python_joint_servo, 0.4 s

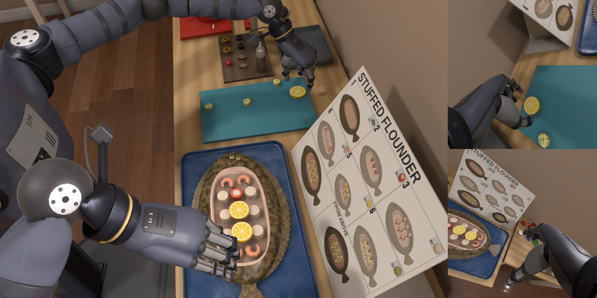R joints 106 65 -70 123 -97 95 -125, 458 -259 310, 0 0 -100, 100 0 0, 96, tips 15 -12 123, 21 106 124, 4 106 125, -13 107 122, -28 104 102. L joints 85 46 -93 53 114 -51 -40, 694 354 57, 0 0 -100, -79 61 0, 37, tips 15 -11 124, 15 -83 126, 6 -43 74, -10 -40 66, -21 -39 60. Torso joints 639. Base. Camera 565 -485 824, -9 62 -78, 99 0 -11
right.servo_j([1.851, 1.142, -1.220, 2.141, -1.688, 1.664, -2.174])
right.gripper.move(0.096)
right.move_thumb(0.015, -0.012, 0.123)
right.move_index(0.021, 0.106, 0.124)
right.move_middle(0.004, 0.106, 0.125)
right.move_ring(-0.013, 0.107, 0.122)
right.move_little(-0.028, 0.104, 0.102)
left.servo_j([1.476, 0.796, -1.628, 0.919, 1.997, -0.897, -0.707])
left.gripper.move(0.037)
left.move_thumb(0.015, -0.011, 0.124)
left.move_index(0.015, -0.083, 0.126)
left.move_middle(0.006, -0.043, 0.074)
left.move_ring(-0.010, -0.040, 0.066)
left.move_little(-0.021, -0.039, 0.060)
torso.move(0.639)
base.move(0.000, 0.000, 0.000)

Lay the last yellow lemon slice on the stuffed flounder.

left.servo_j([1.411, 0.777, -1.605, 0.887, 2.001, -0.859, -0.745])
left.move_ring(-0.010, -0.041, 0.065)
left.move_little(-0.021, -0.039, 0.059)
